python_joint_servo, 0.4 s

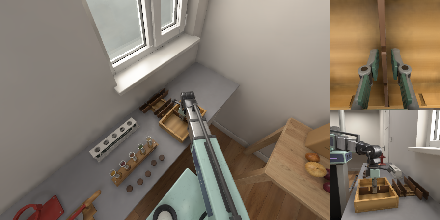R joints -49 80 75 67 0 -80 -44, 434 448 35, 0 0 -100, 100 5 0, 20. Torso joints 679. Base. Head 44 57. Camera 6 218 856, 40 38 -84, 69 -73 0
arm.servo_j([-0.862, 1.392, 0.075, 0.067, 0.000, -1.399, -0.762])
arm.gripper.move(0.020)
torso.move(0.679)
base.move(0.000, 0.000, 0.000)
head.move(0.760, 0.993)

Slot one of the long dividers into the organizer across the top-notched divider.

arm.servo_j([-0.868, 1.484, 0.071, 0.064, 0.000, -1.486, -0.735])
